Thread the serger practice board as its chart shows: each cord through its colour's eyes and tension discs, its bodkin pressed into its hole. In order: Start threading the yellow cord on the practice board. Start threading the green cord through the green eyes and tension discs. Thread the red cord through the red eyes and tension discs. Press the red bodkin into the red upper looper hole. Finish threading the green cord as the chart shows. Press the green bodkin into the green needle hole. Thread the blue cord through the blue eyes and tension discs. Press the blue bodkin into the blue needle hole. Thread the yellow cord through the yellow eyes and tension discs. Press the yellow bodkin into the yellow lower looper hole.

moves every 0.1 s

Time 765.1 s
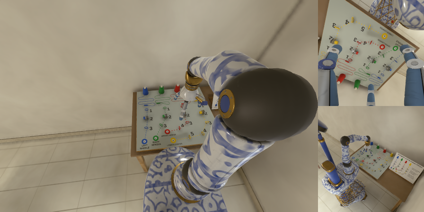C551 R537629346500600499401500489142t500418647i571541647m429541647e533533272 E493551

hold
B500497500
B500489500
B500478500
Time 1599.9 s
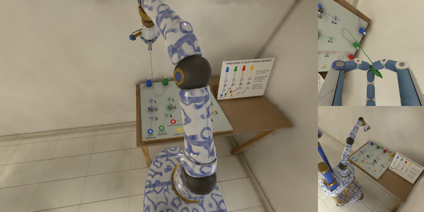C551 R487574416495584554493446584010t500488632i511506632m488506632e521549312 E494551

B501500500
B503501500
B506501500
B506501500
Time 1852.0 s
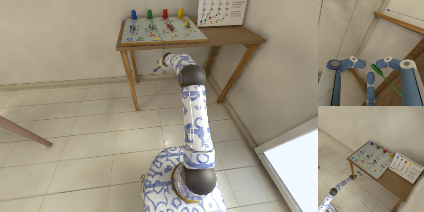C551 R509633455491565576493424564026t500479633i518510633m482510632e529568331 E494551

R499500503
R499500502
hold
hold
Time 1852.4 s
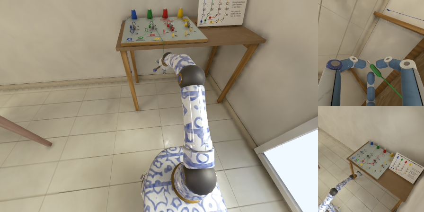C551 R509633456491565576493424564026t500479633i518510633m482510632e529568332 E494551

hold
hold
hold
hold
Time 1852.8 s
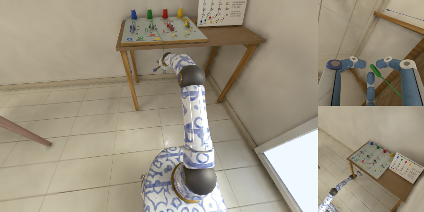C551 R509633456491565576493424564026t500479633i518510633m482510632e529568332 E494551

hold
hold
hold
hold
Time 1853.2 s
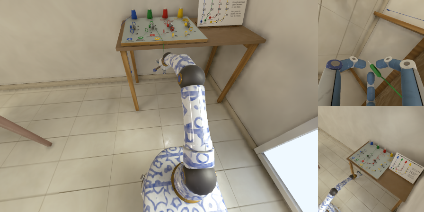C551 R509633456491565576493424564026t500479633i518510633m482510632e529568332 E494551

hold
hold
hold
hold
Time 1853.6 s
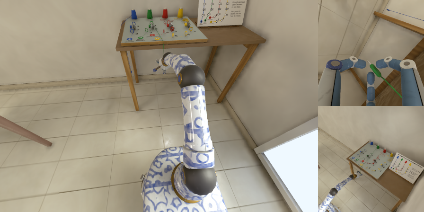C551 R509633456491565576493424564026t500479633i518510633m482510632e529568332 E494551

Rt500502500i498499500m501500500
Rt500505500i495497500m504498500
Rt500505500
Rt500504500i495497500m504498500
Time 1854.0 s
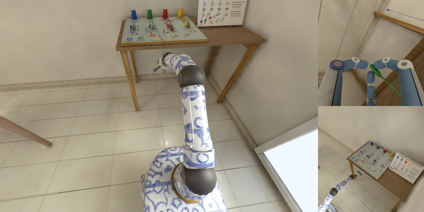C551 R509633456491565576493424564018t500484633i514508633m485509632e529568332 E494551

Rt500504500i496498500m504498500
Rt500504500m504498500
Rt500500499i498499499m501499500
Rt500501499i497498498m502499499
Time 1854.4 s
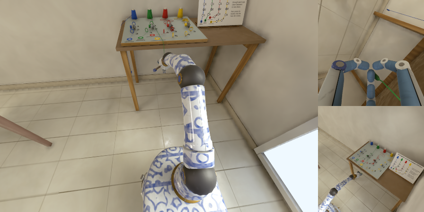C551 R509633456491565576493424564011t500486632i511506633m488507632e529568332 E494551

Rt500499500i499499499m500499500
Rt500502500i498499499m502499499
hold
hold
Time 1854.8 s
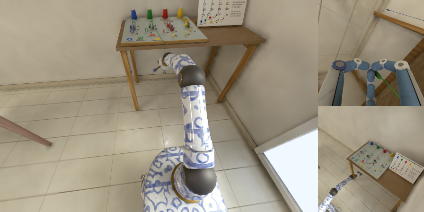C551 R509633456491565576493424564007t500488632i509505632m489506632e529568332 E494551

Rt500500501i501501501m500500501
Rm500500501
hold
hold
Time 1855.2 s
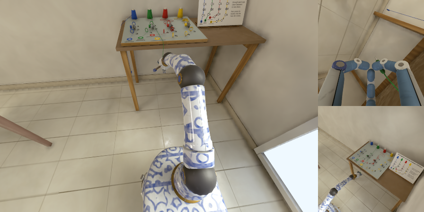C551 R509633456491565576493424564008t500488633i510506632m489506632e529568332 E494551

hold
hold
hold
hold
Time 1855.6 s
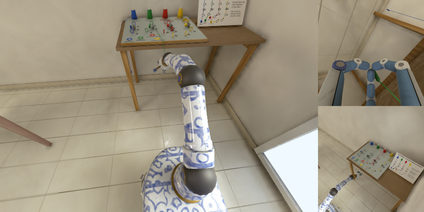C551 R509633456491565576493424564008t500488633i510506632m489506632e529568332 E494551

hold
hold
hold
hold
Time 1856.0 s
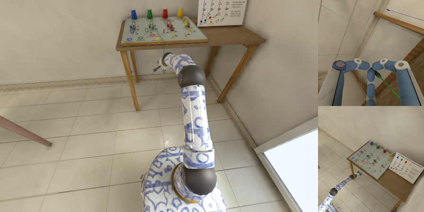C551 R509633456491565576493424564008t500488633i510506632m489506632e529568332 E494551

hold
hold
hold
R501499496t500499500i502501500m499501500
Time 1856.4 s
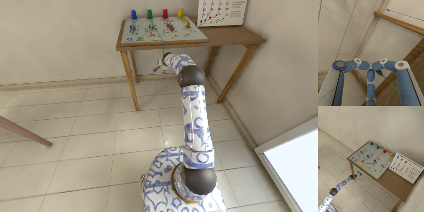C551 R509633456491565576493424564008t500488633i510506632m489506632e529568332 E494551

R502499493t500493500i507504500m494504500
R502498491t500488500i511506500m489506500
R502499491t500484500i515508500m485508500
Rt500483503i516509505m484509505
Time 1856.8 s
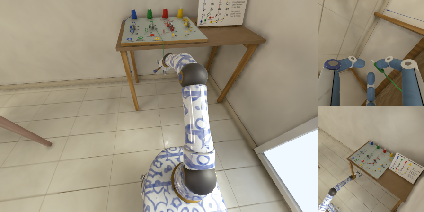C551 R510632452491564576493423564035t500474633i522513632m478513632e529565329 E494551

R500500499t500484509i517510512m483510512
Rt500485512i515509513m485509513
Rt500490510
Rt500495505
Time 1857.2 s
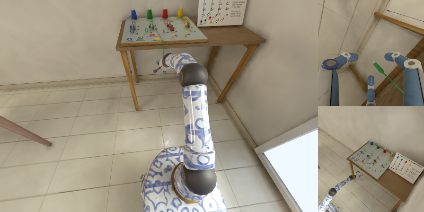C551 R510632452491565576493424564073t500456646i539523646m461523646e529565329 E494551

hold
hold
Rt500498500
hold
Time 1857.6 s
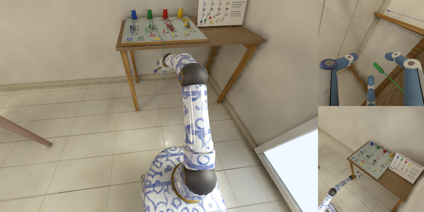C551 R510632452491565576493424564075t500455647i539523646m460523646e529565329 E494551

hold
hold
hold
hold
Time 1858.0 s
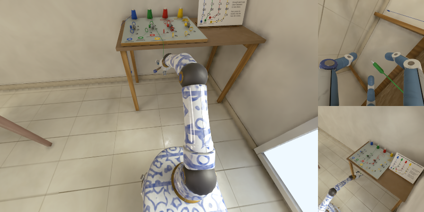C551 R510632452491565576493424564075t500454647i539523646m460523646e529565329 E494551

hold
hold
hold
hold
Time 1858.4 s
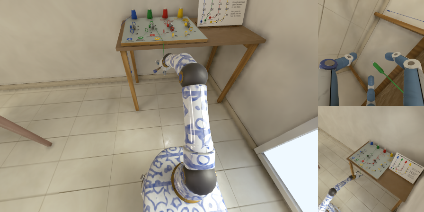C551 R510632452491565576493424564075t500454647i539523646m460523646e529565329 E494551

hold
hold
hold
hold
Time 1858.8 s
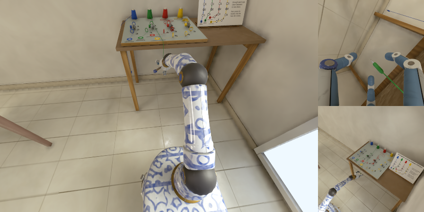C551 R510632452491565576493424564075t500454647i539523646m460523646e529565329 E494551

hold
hold
hold
hold
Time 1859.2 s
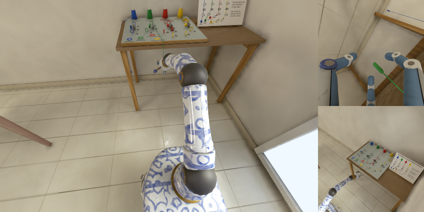C551 R510632452491565576493424564075t500454647i539523646m460523646e529565329 E494551

hold
R501500500500496500500
R502500500500493500500
R503500501500492500500
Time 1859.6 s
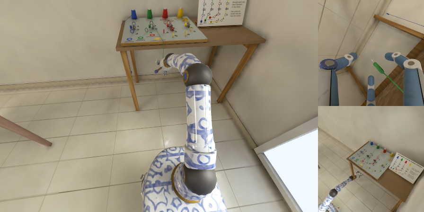C551 R510632452486565575488424564075t500454647i539523646m461523646e533565330 E494551

R501500501501491501500
R502500501501491501500
R503499501501491501500
R502500501501491501500
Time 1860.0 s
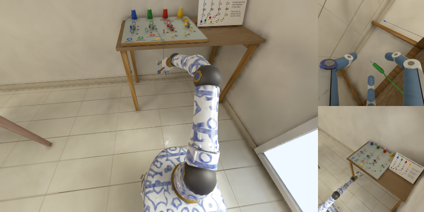C551 R510632453476564573481423561075t500454647i539523646m461523646e543568331 E494551

R502500500502491501500
R502500500503491501500
R503500501504492502500
R503501501505494503500
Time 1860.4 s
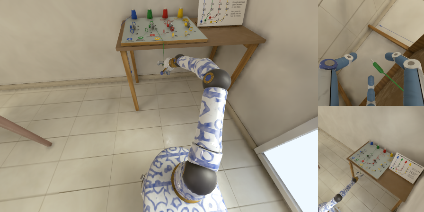C551 R511633453466560573475420554075t500454647i539523646m461523646e553572332 E494551

R502501500507496504500
R502501500508496504500
R502501500507496504500
R502501501507497504500
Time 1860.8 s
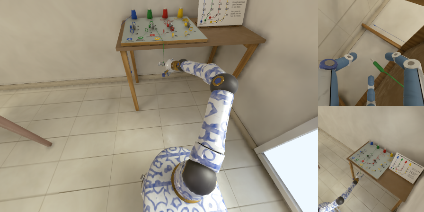C551 R511633453459550576477413544075t500454647i539523646m461523646e562577332 E494551

R502501501507497504500
R502500500505498502500
hold
R500500500
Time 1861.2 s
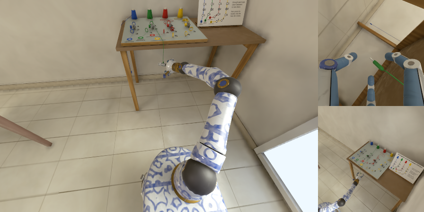C551 R511633453456544578478410538075t500454647i539523646m461523646e567581332 E494551

hold
hold
hold
hold
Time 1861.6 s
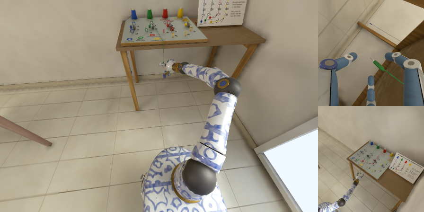C551 R512633453456544578478410538075t500454647i539523646m461523646e567582332 E494551

hold
hold
hold
hold
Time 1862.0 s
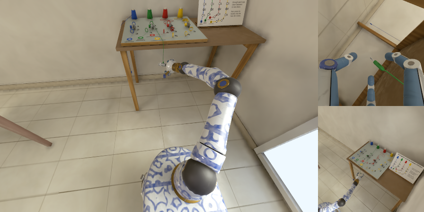C551 R512633453456544578478410538075t500454647i539523646m461523646e567582332 E494551

hold
hold
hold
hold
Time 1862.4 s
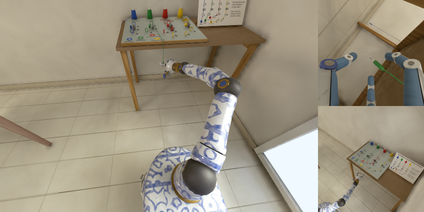C551 R512633453456544578478410538075t500454647i539523646m461523646e567582332 E494551

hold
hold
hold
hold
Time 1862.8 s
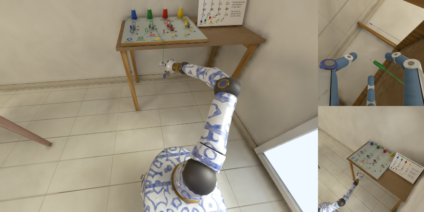C551 R512633453456544578478410538075t500454647i539523646m461523646e567582332 E494551

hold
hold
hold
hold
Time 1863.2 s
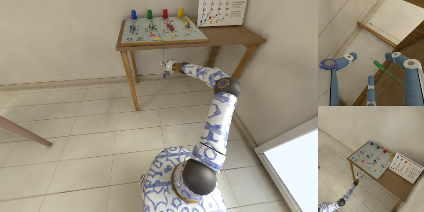C551 R512633453456544578478410538075t500454647i539523646m461523646e567582332 E494551

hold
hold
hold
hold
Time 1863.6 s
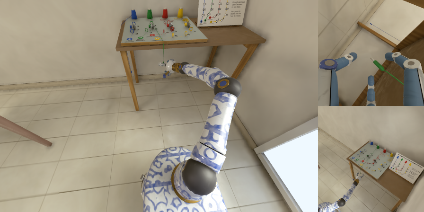C551 R512633453456544578478410538075t500454647i539523646m461523646e567582332 E494551

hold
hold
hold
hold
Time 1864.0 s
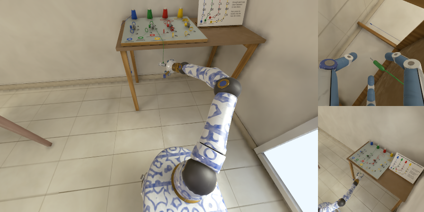C551 R512633453456544578478410538075t500454647i539523646m461523646e567582332 E494551

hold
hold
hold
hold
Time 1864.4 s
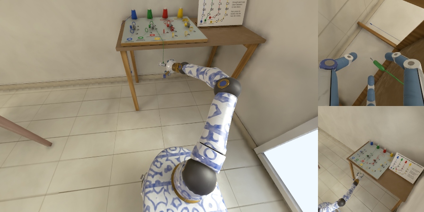C551 R512633453456544578478410538075t500454647i539523646m461523646e567582332 E494551

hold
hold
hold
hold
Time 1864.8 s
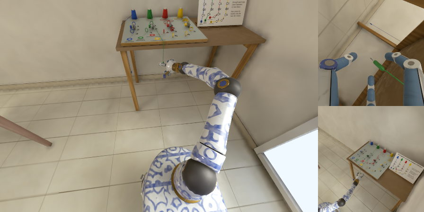C551 R512633453456544578478410538075t500454647i539523646m461523646e567582332 E494551

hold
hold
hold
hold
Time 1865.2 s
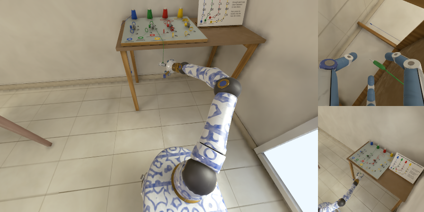C551 R512633453456544578478410538075t500454647i539523646m461523646e567582332 E494551

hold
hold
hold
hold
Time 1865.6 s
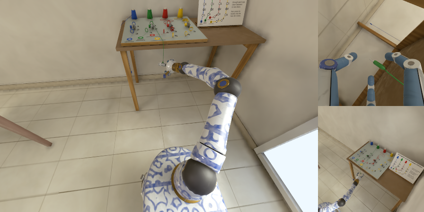C551 R512633453456544578478410538075t500454647i539523646m461523646e567582332 E494551

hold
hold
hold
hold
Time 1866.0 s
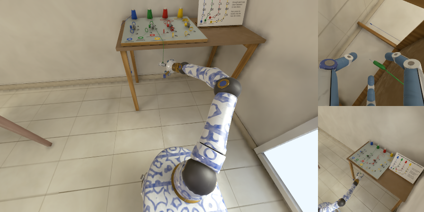C551 R512633453456544578478410538075t500454647i539523646m461523646e567582332 E494551

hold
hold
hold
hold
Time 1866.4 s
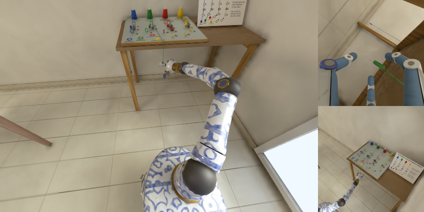C551 R512633453456544578478410538075t500454647i539523646m461523646e567582332 E494551

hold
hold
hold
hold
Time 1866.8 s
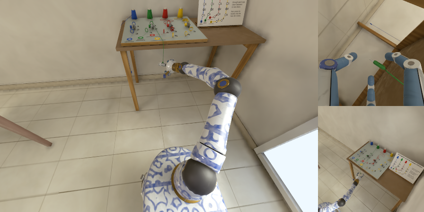C551 R512633453456544578478410538075t500454647i539523646m461523646e567582332 E494551

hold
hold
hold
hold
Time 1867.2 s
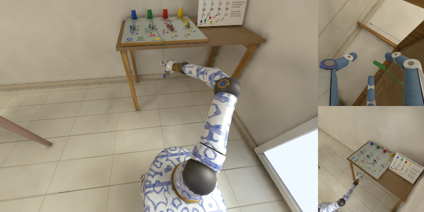C551 R512633453456544578478410538075t500454647i539523646m461523646e567582332 E494551

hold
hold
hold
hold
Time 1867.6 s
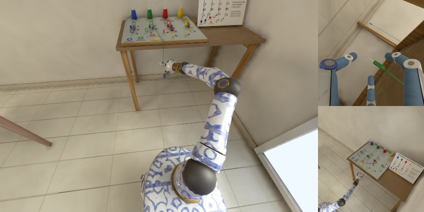C551 R512633453456544578478410538075t500454647i539523646m461523646e567582332 E494551

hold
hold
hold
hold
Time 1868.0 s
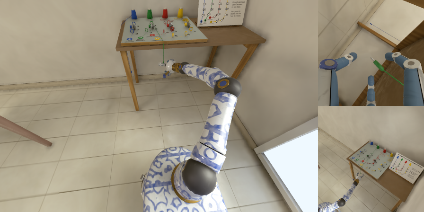C551 R512633453456544578478410538075t500454647i539523646m461523646e567582332 E494551

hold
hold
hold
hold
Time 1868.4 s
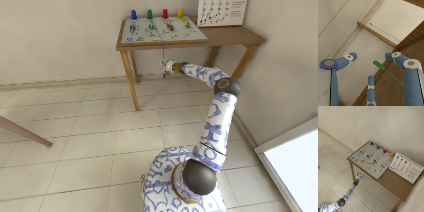C551 R512633453456544578478410538075t500454647i539523646m461523646e567582332 E494551

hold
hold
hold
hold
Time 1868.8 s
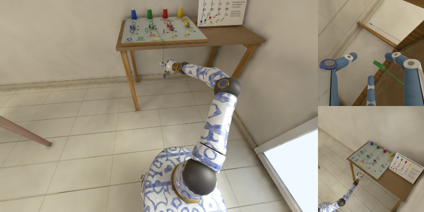C551 R512633453456544578478410538075t500454647i539523646m461523646e567582332 E494551

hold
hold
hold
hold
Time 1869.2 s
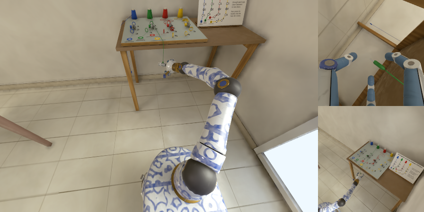C551 R512633453456544578478410538075t500454647i539523646m461523646e567582332 E494551

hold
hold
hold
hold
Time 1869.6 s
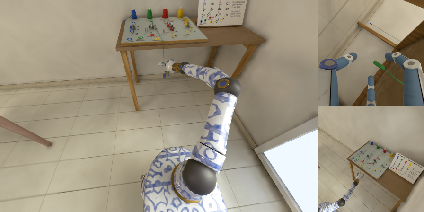C551 R512633453456544578478410538075t500454647i539523646m461523646e567582332 E494551

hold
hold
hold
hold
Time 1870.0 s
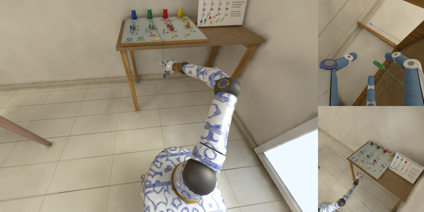C551 R512633453456544578478410538075t500454647i539523646m461523646e567582332 E494551

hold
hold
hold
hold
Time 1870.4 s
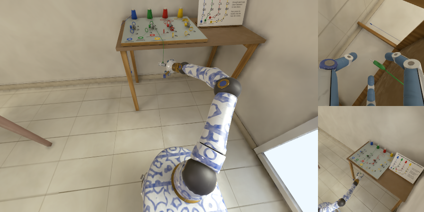C551 R512633453456544578478410538075t500454647i539523646m461523646e567582332 E494551

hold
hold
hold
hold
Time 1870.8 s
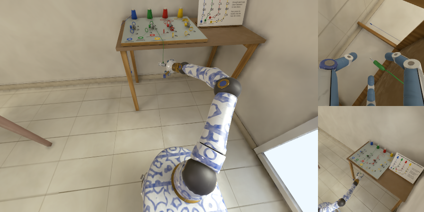C551 R512633453456544578478410538075t500454647i539523646m461523646e567582332 E494551

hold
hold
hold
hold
